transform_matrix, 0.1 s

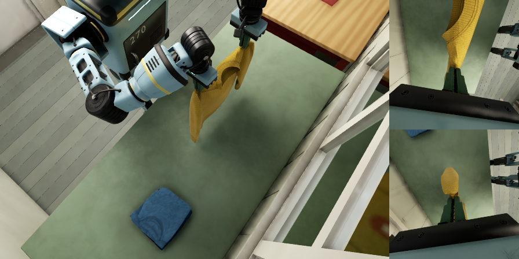R 467 -141 426, 0 1 -100, -100 10 0, 4. L 492 94 426, 0 0 -100, -99 10 0, 3. Base. Camera 742 -501 1180, -24 28 -93, 80 59 -3
right matrix: -0.096 -0.995 0.000 0.467 -0.995 0.096 0.006 -0.141 -0.006 0.000 -1.000 0.426; gripper: 0.004
left matrix: -0.101 -0.995 -0.001 0.492 -0.995 0.101 -0.005 0.094 0.005 0.000 -1.000 0.426; gripper: 0.003
base: 0.000 0.000 0.000

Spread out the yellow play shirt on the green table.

right matrix: -0.157 -0.988 -0.004 0.459 -0.988 0.157 -0.001 -0.145 0.002 0.004 -1.000 0.426; gripper: 0.001
left matrix: -0.162 -0.987 0.002 0.497 -0.987 0.162 -0.017 0.090 0.016 -0.004 -1.000 0.426; gripper: 0.002
